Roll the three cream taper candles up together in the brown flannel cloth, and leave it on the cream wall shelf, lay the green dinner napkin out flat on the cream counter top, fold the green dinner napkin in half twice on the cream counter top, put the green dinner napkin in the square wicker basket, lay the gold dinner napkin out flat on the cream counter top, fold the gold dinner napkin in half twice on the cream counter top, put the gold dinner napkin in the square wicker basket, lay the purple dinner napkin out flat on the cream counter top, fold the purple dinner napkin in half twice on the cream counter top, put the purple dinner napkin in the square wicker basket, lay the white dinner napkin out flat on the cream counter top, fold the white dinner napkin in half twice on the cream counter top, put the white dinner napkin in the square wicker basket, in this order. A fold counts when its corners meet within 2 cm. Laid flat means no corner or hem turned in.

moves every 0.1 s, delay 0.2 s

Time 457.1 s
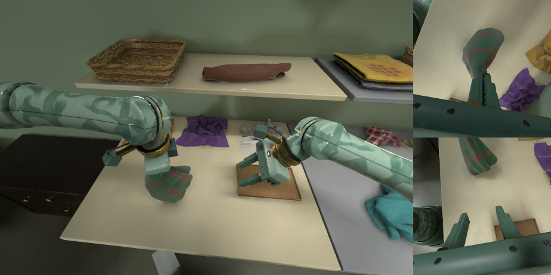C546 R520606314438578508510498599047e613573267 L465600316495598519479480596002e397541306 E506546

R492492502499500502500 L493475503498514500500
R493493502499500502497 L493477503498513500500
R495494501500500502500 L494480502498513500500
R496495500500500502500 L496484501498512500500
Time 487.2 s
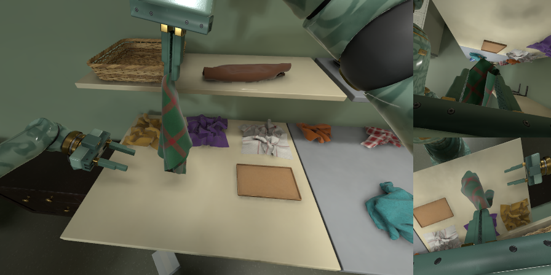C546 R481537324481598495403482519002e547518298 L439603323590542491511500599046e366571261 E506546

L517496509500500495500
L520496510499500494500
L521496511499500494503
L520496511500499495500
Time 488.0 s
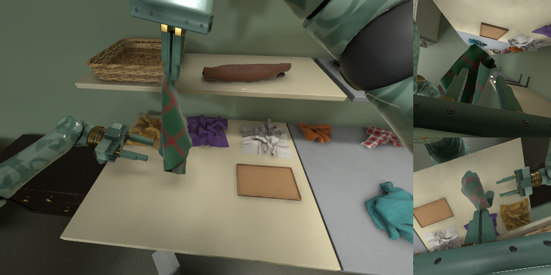C546 R481537324481598495403482519002e547518298 L454600331595528490511500599049e375582269 E506546

hold
hold
hold
hold
hold
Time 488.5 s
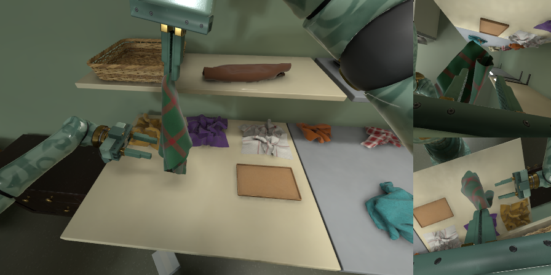C546 R481537324481598495403482519002e547518298 L455600332596526490510500599049e377584270 E506546

L503501499
L506502499
L510502500
L513503500
L514503500
L514503499
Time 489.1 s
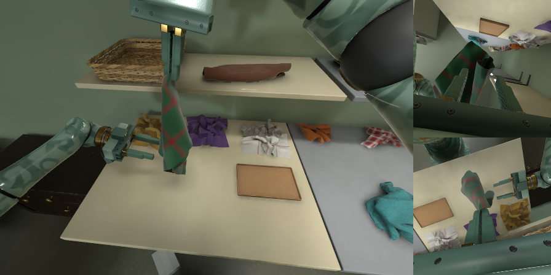C546 R481537324481598495403482519002e547518298 L458601332596526490510500599049e378585271 E506546

L511503499
L507502500
L504501500
L501500499
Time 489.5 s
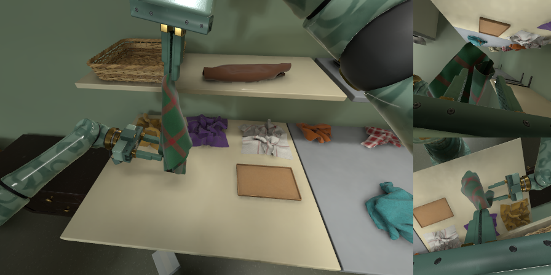C546 R481537324481598495403482519002e547518298 L463602332596526490511500599049e381587272 E506546

hold
hold
L500499500500500500494
hold
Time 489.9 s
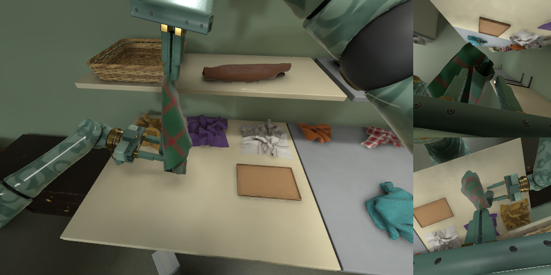C546 R481537324481598495403482519002e547518298 L464603332596526490510500599049e381588272 E506546

hold
L500500499500500500493
hold
L500500500500500500493
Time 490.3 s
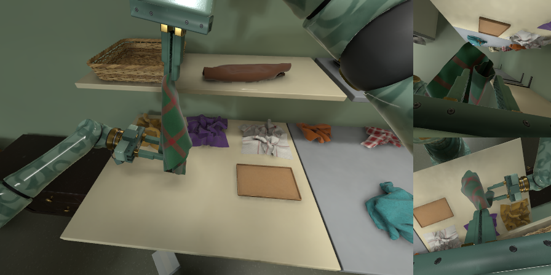C546 R481537324481598495403482519002e547518298 L464602332596526490510500599043e381588272 E506546

hold
hold
L500499499500500500490
L500499499500500500490
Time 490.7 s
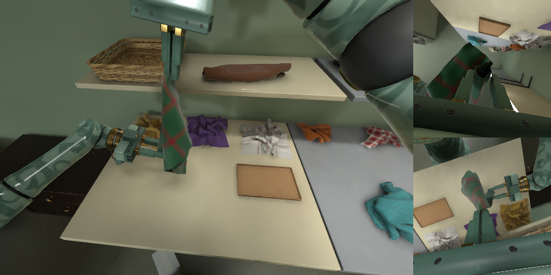C546 R481537324481598495403482519002e547518298 L464603332596526490510500599029e381588272 E506546

L500499499500500500503
L501500499500500500495
hold
L500500500
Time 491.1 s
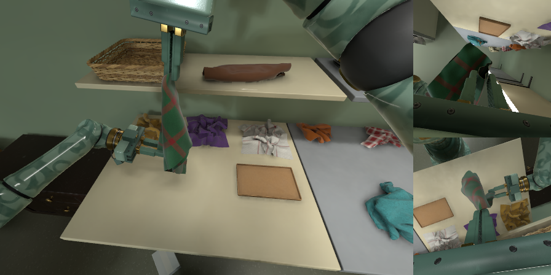C546 R481537324481598495403482519002e547518298 L464602332596526490510500599021e381588272 E506546

hold
hold
L500499499500500500494
hold
L500499500500500500503
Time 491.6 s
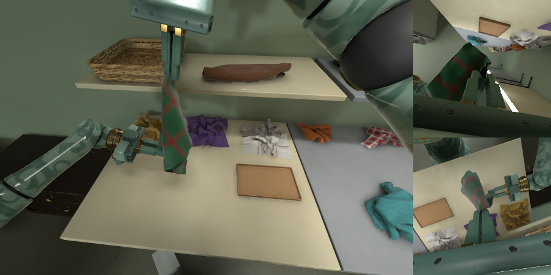C546 R481537324481598495403482519002e547518298 L464603332596526490510500599014e381588272 E506546

L500500500500500500495
L501500499500500500491
hold
hold
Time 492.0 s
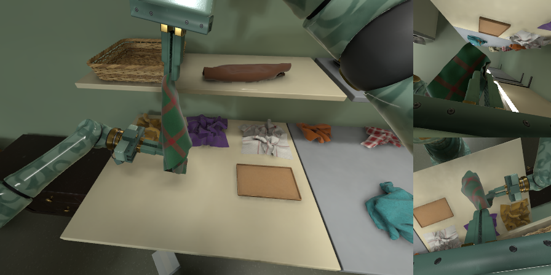C546 R481537324481598495403482519002e547518298 L464603332596526490510500599002e381588272 E506546

hold
hold
hold
hold
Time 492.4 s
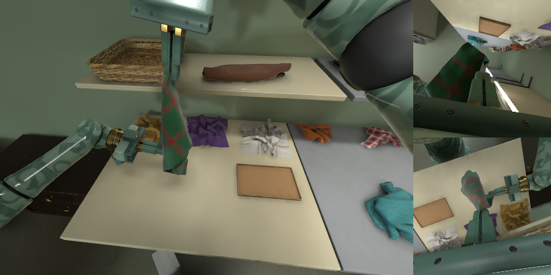C546 R481537324481598495403482519002e547518298 L464603332596526490510500599002e381588272 E506546

L500499500
hold
hold
hold
R502502499500504500500 L499500500501500503500
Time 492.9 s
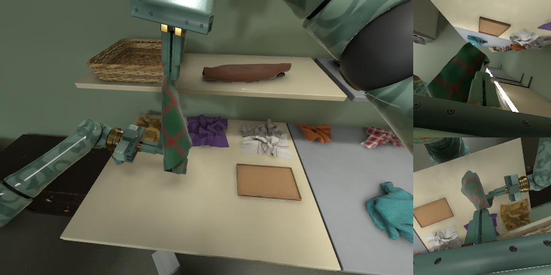C546 R481537324481598495403482519002e547518298 L464602332596526490510500599002e381588272 E506546

R504505500501509499500 L497500500501500506500
R507509501501512499500 L496499500502500508500
R509513501500514500500 L494499500502500509500
R511517502500516500500 L492499501502500511500
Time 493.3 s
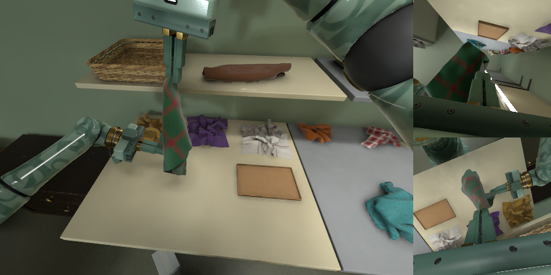C546 R482539324482598497405483528002e549518298 L463603332594531490510500599002e380586273 E506546

R514520502501517500500 L491499501502500511500
R515523502501518500500 L490498501502499512500
R516524502501519499500 L490498501502499512500
R516525502500519499500e518513502 L489499502503500512500
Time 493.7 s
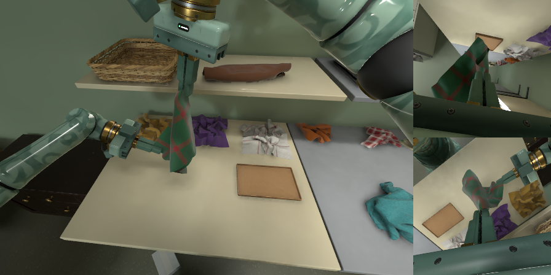C546 R487547325481598502415482550002e557522299 L460602333588546492510498599002e377581274 E506546

R516525503500519499500e518515501 L489499502503500513500e494484505
R515525503501518500500 L490499502502500513500
R514523502501517500500 L490500501502500512500
R513522502500516499500 L491501501503500512500
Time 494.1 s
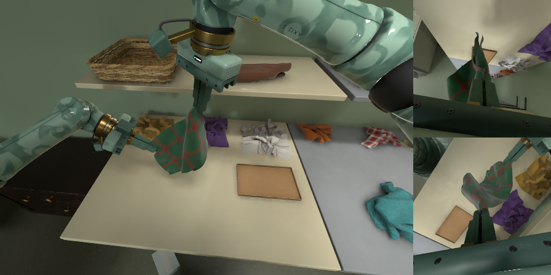C546 R494558326484598508432483572002e565528300 L455602334578562495510496599002e375575275 E506546

R511522502500514499500 L491501502503499512500
R511523503500513499500 L491502502502499513500
R511524503500513499500 L492502502502499513500
R512525504500513499500 L491501503503498513500
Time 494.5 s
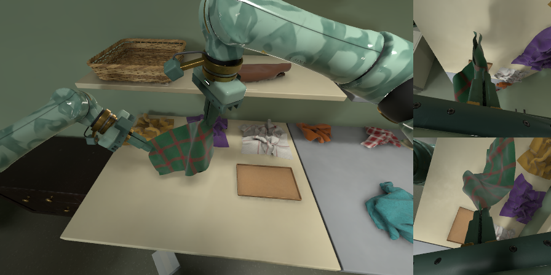C546 R499569328487598512450483585002e572533300 L451603335566575498510494599002e374571277 E506546

R512526504500512499500 L491501503503498514500
R511527503499512498500 L491502503503499514500
R511528503499513499500 L491501503503499514500
R511527504500513499500 L491501503503499514500
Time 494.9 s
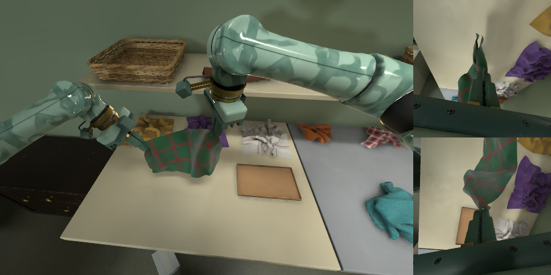C546 R504580329491599514467484593002e576537299 L447603336549587503509492599002e374567280 E506546

R511526504500512499500e504516499 L491501502503499514500
R510525503500511499500 L492501502503499514500
R509523503500511499500 L492501503503498513500
R508520503500511499500 L493500503502499512500
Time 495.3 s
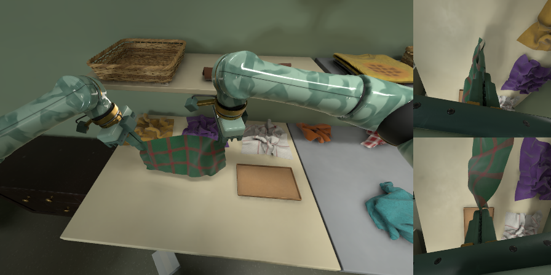C546 R509592331495599514485485598002e578543299 L443604338530595507510489599002e376565283 E506546

R507518503500510499500 L493500502502499512500
R506516502500509499500 L494500501502499511500
R505512501500508499500 L495500501502499510500
R503507501500507500500 L496499501502499508500
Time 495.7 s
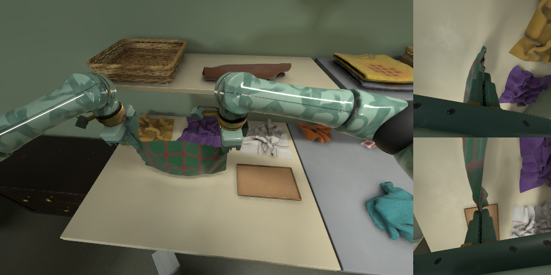C546 R512601333499599514501486599002e579548298 L440605339512599511510488599002e378563287 E506546

R502504500500505500500 L498499500502499506500
R501501499500503500500
hold
hold
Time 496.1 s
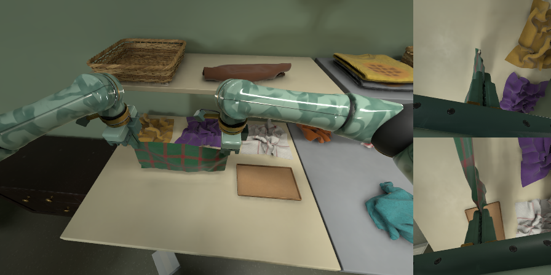C546 R513604333501599514510486599002e579549298 L438605339502599514510486598002e380562290 E506546

hold
L500500500
hold
hold
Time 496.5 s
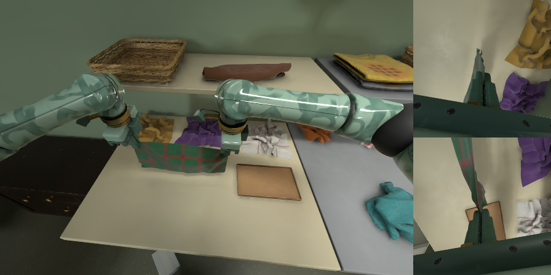C546 R513604333501599514510486598002e579549298 L438605339502599514510486598002e380562290 E506546

hold
hold
hold
hold
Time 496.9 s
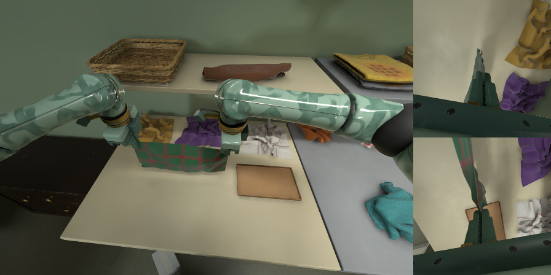C546 R513604333501599514510486598002e579549298 L438605339502599514510486598002e380562290 E506546

hold
hold
R500500501 L500500500
R501501506502500499500 L500502505502500500500
R502503512503500499500 L500505512503500500500
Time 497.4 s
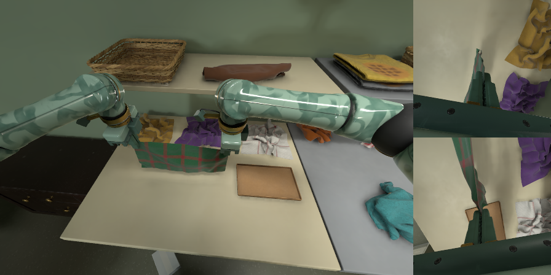C546 R513604333501599514510486598002e579549298 L438605339502599514510486598002e380562290 E506546

R503506518504500500500 L501508519505500500500
R503508522505500500500 L501510523506500500500
R503509520506500500500 L501511521506500499500
R502509515505500500500 L501512515505500499500
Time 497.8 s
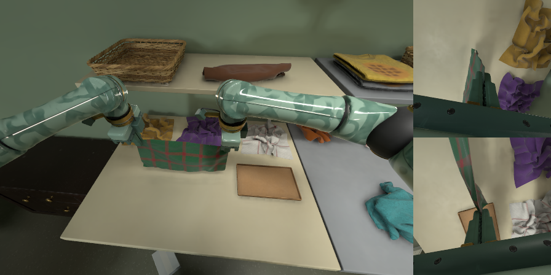C546 R514606339502598518510482598002e578551298 L439608346502598519510481598002e382564291 E506546

R501509508504500500500 L500511508504500500500
R501509501 L500510501
R500509497 L500509497
R500509496501500500500 L500509496501500500500
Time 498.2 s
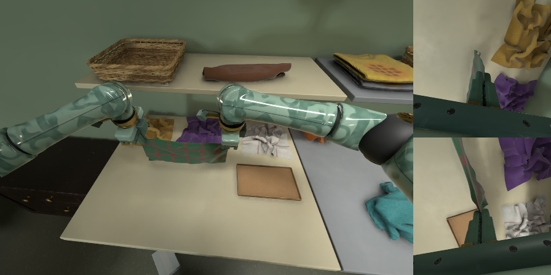C546 R515610345502597524510476596002e577555298 L439613351502597524510476596002e384568291 E506546

R499509496 L500509496
R500510495501500500500 L499509495501500500500
R499509492501500500500 L499509492
R499508489502500500500 L499508489502500499500
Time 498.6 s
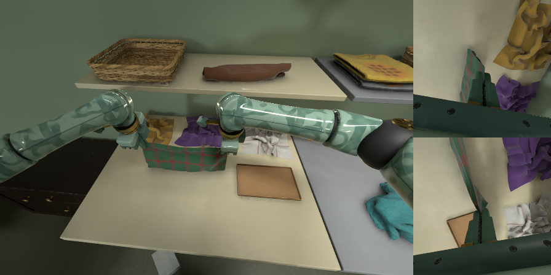C546 R515615343502597525510475596002e578557297 L439617350502597525510475596002e383570290 E506546

R499508485 L499508486
R499508483501500500500 L499508484502500500500
R499509483501500500500 L499508483
R499510483502500500500 L498509483501500500500
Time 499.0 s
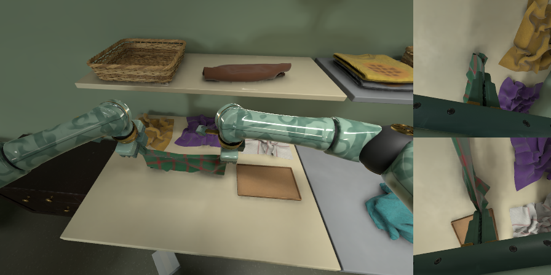C546 R514619338502596527510472596002e579560296 L438621345503596528510472596002e381571286 E506546

R498510483 L498510485501500500500
R498511484501500500500 L499511486502500500500
R499513486501500499500 L499512487
R499513487501500500500 L499513487502500500500
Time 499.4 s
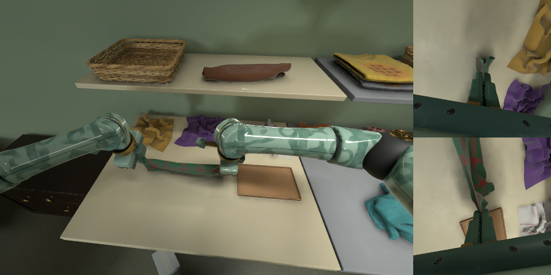C546 R514623331503595530510470595002e581562295 L437625338503595530510470595002e377572281 E506546

R499513486502500500500 L499513487
R499514486 L499513487502500500500
R499513486502500500500 L499513486502500499500
R499514485503500500500 L498513486503500499500
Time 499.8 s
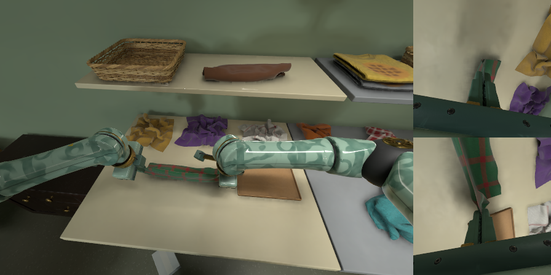C546 R513629325503595532510468594002e581566294 L437631333503595532510468594002e375574277 E506546

R499514484503500500500 L498513486503500500500
R498514484503500500500 L499514485503500500500
R498514485503500500500 L499513485503500500500
R499513485503500500500 L499512486503500500500
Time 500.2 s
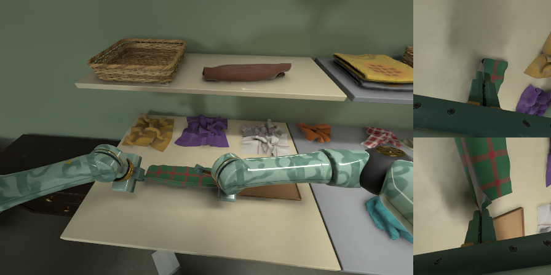C546 R513635319503593535510464593002e581570292 L436637327504593536510464593002e373575272 E506546

R499512486503500499500 L499511487503500499500
R499510487503500499500 L499510488503500499500
R498509487502500500500 L499510488503500500500
R499509487502500500500 L499509488
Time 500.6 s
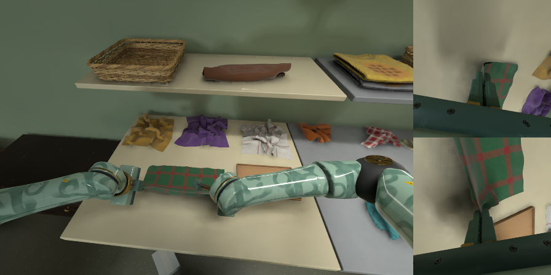C546 R512641313504592540509460591002e580575290 L436642321504592540509460591002e371576268 E506546

R499509487502500500500 L499508488502500500500
R499508488502500500500 L499507488502500500500
R499507489502500500500 L499506489502500500500
R499505491502500500500 L499506491502500500500
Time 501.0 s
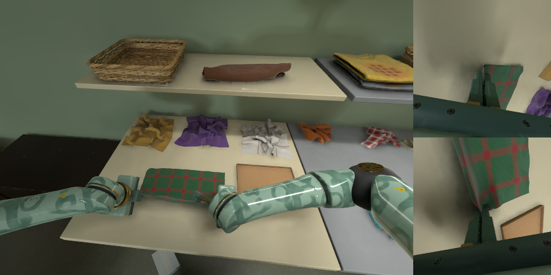C546 R511645308504590543509457590002e579579289 L435646316504590543509457590002e370577264 E506546

R500504493 L499505493
R500504495501500500500 L500503495501500500500
R500503497
hold
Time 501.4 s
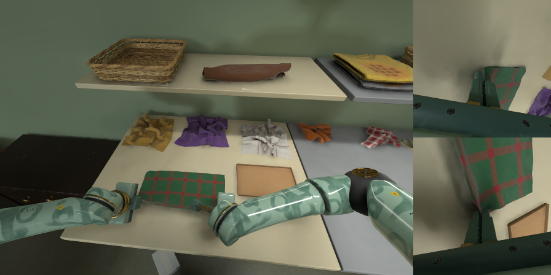C546 R511647304504589545509455589003e578582287 L435648313504589545510455589002e369577262 E506546

hold
hold
R500500500499500500507 L499501500500500500510
L499500500500500500508
hold
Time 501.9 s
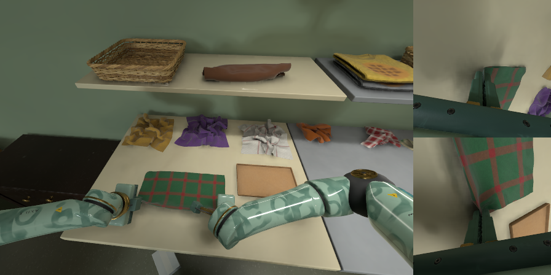C546 R511648304504589546509454588003e578583287 L435648312505589546509454588002e369577261 E506546

R500499500
hold
hold
hold
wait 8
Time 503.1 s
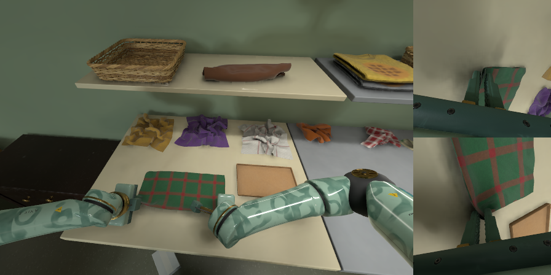C546 R511648304504589545509455589010e578583287 L435648312504589545509454588010e369577261 E506546

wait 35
R500499500500500500510 L500499499500500500510
R500498500 L500498499
R500497499501500500517 L500498499499500500512
R500496499 L500497499
R500495499498500500503 L500496498498500500503
R501492500496500500500 L500492499496500500500
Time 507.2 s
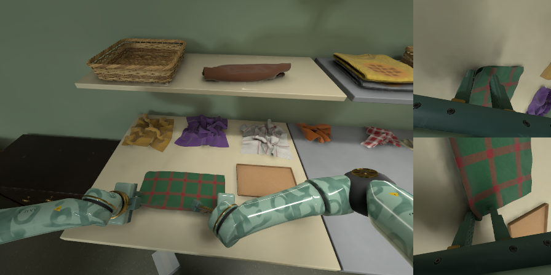C546 R511647304504589545509454589029e578582287 L435647312504589545509454588029e369577261 E506546

R501489501493500500500 L501488501494500501503
R500485502491500501500 L501485502492500501500
R500482503490500501505 L501482502490500501500
R501480502490500501500 L500480502489500501500
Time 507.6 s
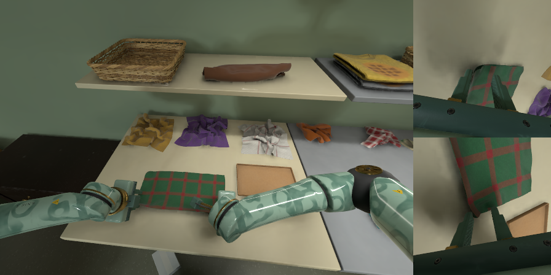C546 R511644304504592540509460591032e579580288 L435644312504591540510459591035e369575263 E506546

R501480502490500500500 L500480503489500501504
R500481502490500500500 L500481503489500501500
R500485502490500501504 L500485501490500501503
R501490501492500501500 L501489501492500501500
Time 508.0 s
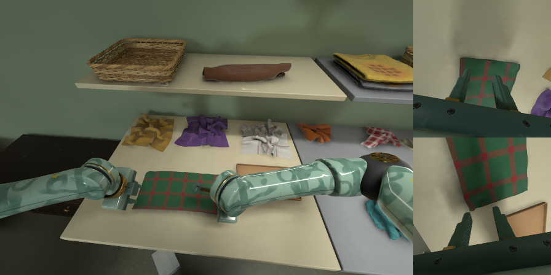C546 R511635305503597526510474596037e581573291 L435636313502597526510474596039e369572268 E506546

R501494500495500500500 L501493500495500500500
R500497500 L500497500498500500500
R499499500499500500500
hold
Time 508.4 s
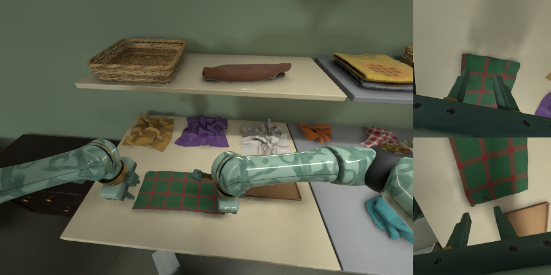C546 R511631305501599515510485598041e582569293 L435631314501599514510486598042e371571272 E506546

hold
R499500499500505501500 L502500501499505500500
R497500499500510501500 L505500504499510501500
R494500500500513501500 L509500508499512502500
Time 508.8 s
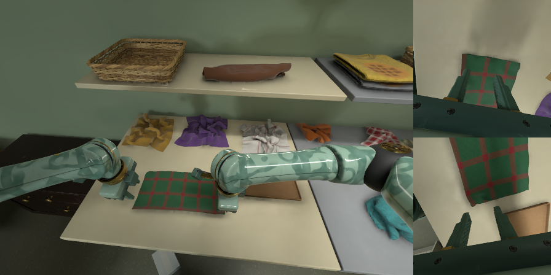C546 R511630306501599514510486599041e581568293 L435631314501599514510486598042e371571273 E506546

R491500500501514502500 L512500511498514502500
R489501500501516503500 L515500514498516502500
R487501499500517503500 L517500515498517502500
R485501499500518502500e485504503 L518501516498518502500
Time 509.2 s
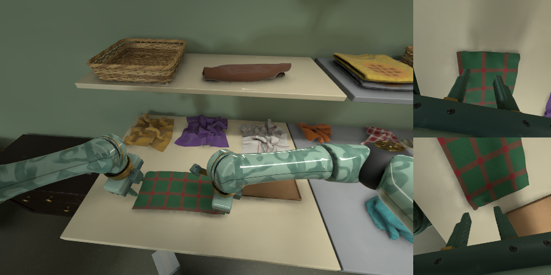C546 R508631306502599514528486595041e579568294 L439631317501599511528489595042e375573277 E506546

R485502500500518502500 L519500517498519501500
R484502499500518503500 L519500516498519501500
R484502499501518503500 L518501515498518502500
R485502499501518503500 L518501512498518502500
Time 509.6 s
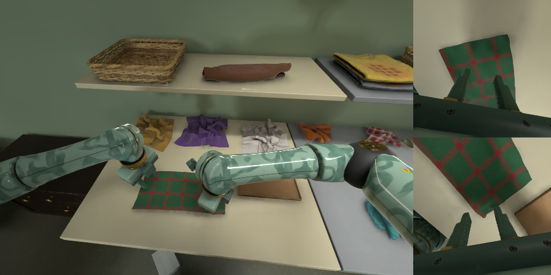C546 R502631306502599514553487584041e573569295 L446632324502600507553493585042e383577285 E506546

R485501500501517503500 L517501510499517501500
R484502499501517503500 L516501509500517501500
R483503499501517503500 L517503508500518501500
R481504500501518503500 L518504508500518500500
